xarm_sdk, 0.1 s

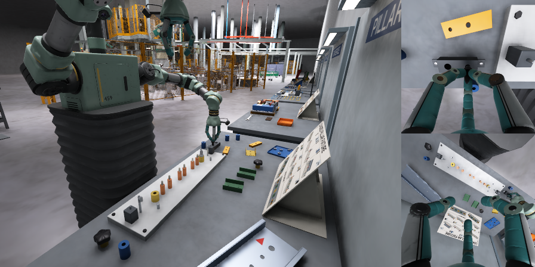R 379 48 539, 0 0 -100, 0 100 0, 57, tips 0 -36 146, 32 18 146, -32 18 146. L 335 474 69, 0 0 -100, 50 -87 0, 7, tips 0 9 147, 11 -7 148, -11 -6 146. Base. Camera 801 -543 492, -45 83 -33, 88 48 1
right.set_servo_cartesian([378.8, 48.3, 539.2, -179.9, -0.2, 180.0])
right.set_gripper_position(338)
right.move_thumb(0.0, -36.1, 146.2)
right.move_index(31.6, 18.0, 146.5)
right.move_middle(-31.5, 18.0, 146.5)
left.set_servo_cartesian([334.7, 474.4, 68.8, -179.9, -0.1, 30.1])
left.set_gripper_position(44)
left.move_thumb(0.0, 9.4, 146.7)
left.move_index(10.6, -7.3, 147.9)
left.move_middle(-11.0, -6.4, 146.3)
base.move(0.0, 0.0, 0.0)

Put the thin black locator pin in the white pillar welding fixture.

right.set_servo_cartesian([378.4, 47.6, 539.3, -179.8, -0.1, 180.0])
right.set_gripper_position(339)
right.move_thumb(0.0, -36.2, 146.3)
right.move_index(31.7, 18.2, 146.1)
right.move_middle(-31.7, 18.2, 146.1)
left.set_servo_cartesian([336.0, 458.6, 125.3, -180.0, -0.1, 26.1])
left.set_gripper_position(0)
left.move_thumb(0.0, -0.6, 141.7)
left.move_index(-4.4, 2.7, 138.9)
left.move_middle(0.0, -0.4, 140.3)
base.move(-0.1, 0.1, 0.0)
